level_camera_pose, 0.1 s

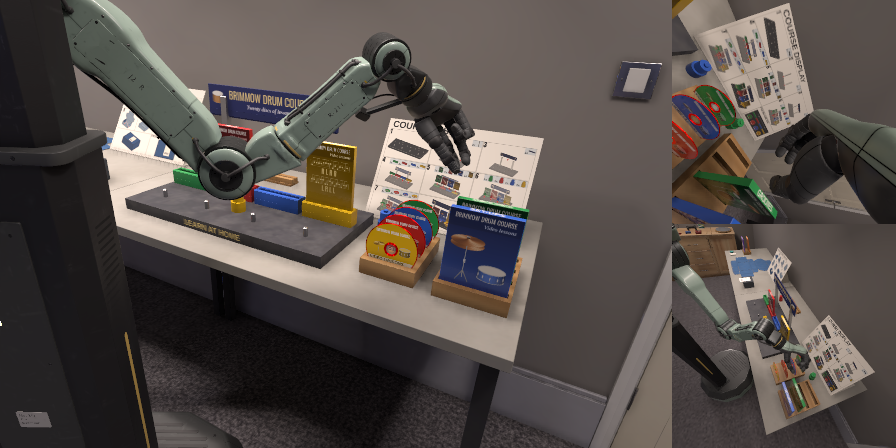R 255 231 837, 53 80 -28, 48 0 88, 30, tips 19 32 149, 31 80 150, 8 81 150, -14 48 79. Base. Camera 485, 2 41 91, 100 -4 0
R564558459553580472548500588030t500500500i500500500m500500500r500500500 B500500500

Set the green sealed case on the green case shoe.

R573561450557576470547499588030
